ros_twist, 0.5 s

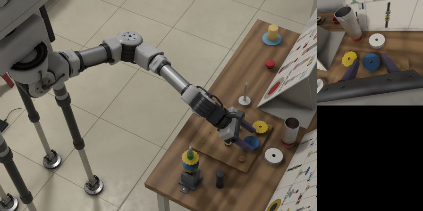R 850 340 44, 67 31 -68, 42 -91 0, 66. Camera 1260 -590 1528, -40 46 -79, 80 60 -5

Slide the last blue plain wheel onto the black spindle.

twist: {linear: {x: 0.002, y: 0.002, z: -0.025}, angular: {x: 0.00, y: 0.00, z: 0.00}}
gripper: {position: 0.066}
